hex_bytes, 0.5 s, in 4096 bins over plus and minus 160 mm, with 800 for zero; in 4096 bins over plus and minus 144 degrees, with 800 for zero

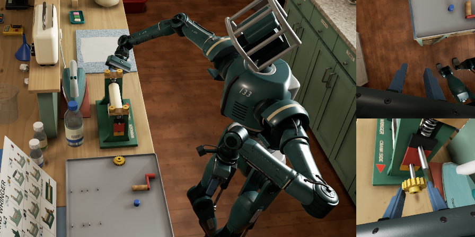R -185 1344 1780, -22 60 -77, -84 -51 -16, 43. L 211 1159 1019, -24 96 -12, 17 16 97, 34. Base. Camera 2286, 6 65 76, 100 -9 0

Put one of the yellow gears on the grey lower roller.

84F7FC83B800800800B6D800800800800800800B13800800800
